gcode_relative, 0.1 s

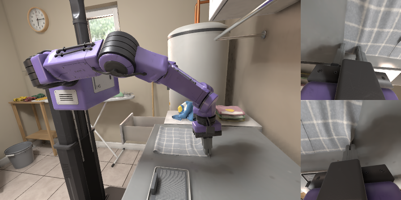R 609 -116 875, 7 1 -100, 98 17 7, 3. L 620 90 866, 0 0 -100, -100 9 0, 34. Base. Camera 508 -629 1222, -22 94 -25, 98 21 -6

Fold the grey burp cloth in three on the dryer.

T1 G91 G1 X0.0 Y0.0 Z0.0 A0.0 B0.0 C0.0 S3.8
